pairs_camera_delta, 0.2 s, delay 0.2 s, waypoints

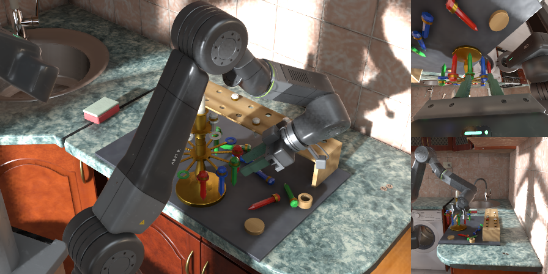R 97 62 1316, -73 46 50, -15 60 -78, 38. Base. Camera 996, 0 -80 -60

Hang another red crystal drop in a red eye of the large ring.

position x=+69 y=+31 z=+60 rotation rx=+1.3 ry=-6.4 rz=-33.7 | base forward=+0 left=+0 turn_left=+0.0
